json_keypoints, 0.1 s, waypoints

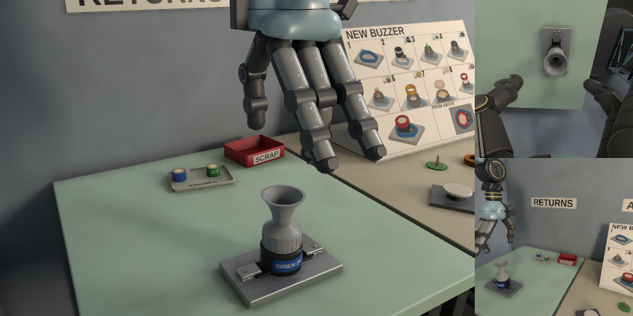R 486 -36 217, 1 0 -100, -100 -5 -1, 98, tips 0 -62 176, 30 123 159, 0 59 178, -30 123 159. Camera 90 199 374, 84 -37 -39, -41 -91 -2
{"arm": {"points": [485.0, -36.0, 336.5, 544.9, -33.2, 217.0, 427.1, -39.1, 216.1], "thumb": [0.0, -62.0, 175.8], "index": [30.3, 122.7, 158.9], "middle": [0.0, 59.3, 177.9], "ring": [-30.3, 122.7, 158.9]}}

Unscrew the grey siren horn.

{"arm": {"points": [483.2, -38.0, 321.4, 540.7, -35.1, 201.7, 427.0, -41.6, 201.2], "thumb": [0.0, -59.0, 175.8], "index": [30.3, 125.5, 156.9], "middle": [0.0, 56.2, 177.9], "ring": [-30.3, 125.5, 156.9]}}
